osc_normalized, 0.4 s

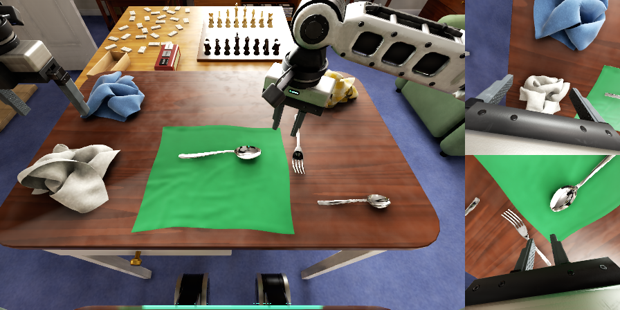R 426 -114 867, 0 0 -100, 46 89 0, 30. L 431 356 915, 0 0 -100, 0 -100 0, 110. Base. Head 0 54. Camera 113 0 1201, 58 0 -81, 0 -100 0

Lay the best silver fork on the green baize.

[0.044, -0.205, -0.027, -0.010, 0.001, 0.403, 0.45, 0.000, 0.000, 0.000, 0.000, 0.000, 0.000, -1.00, 0.000, 0.000, 0.000, 0.000, 0.000]
